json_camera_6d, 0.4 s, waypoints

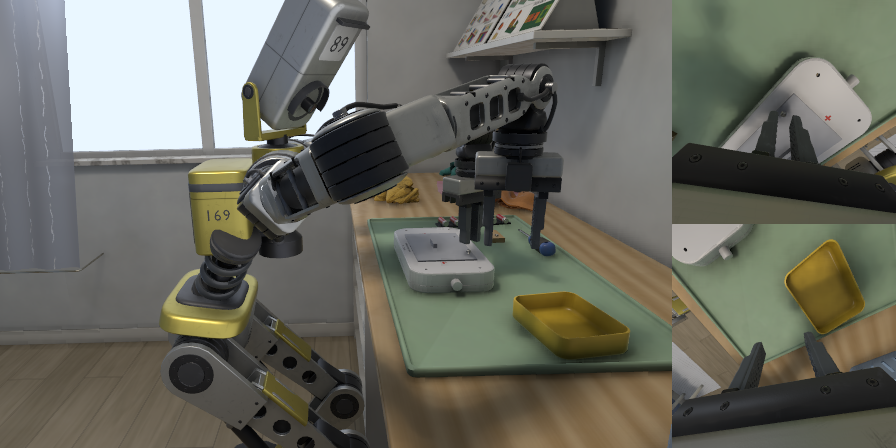R 252 20 725, 2 96 27, 97 5 -25, 52. L 263 24 987, 2 96 27, -86 16 -49, 17. Base. Camera 383, -2 -96 -27
{"right": {"position": [0.252, 0.020, 0.725], "rotation": [0.257, -0.266, 0.929, 0.966, 0.054, -0.252], "gripper": 0.052}, "left": {"position": [0.263, 0.024, 0.987], "rotation": [0.510, 0.220, -0.832, -0.860, 0.158, -0.485], "gripper": 0.017}, "base": [0.000, 0.000, 0.000]}

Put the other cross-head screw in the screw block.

{"right": {"position": [0.253, 0.020, 0.725], "rotation": [0.254, -0.268, 0.930, 0.967, 0.052, -0.249], "gripper": 0.052}, "left": {"position": [0.263, 0.043, 0.994], "rotation": [0.510, 0.216, -0.832, -0.860, 0.152, -0.488], "gripper": 0.017}, "base": [0.000, 0.000, 0.001]}
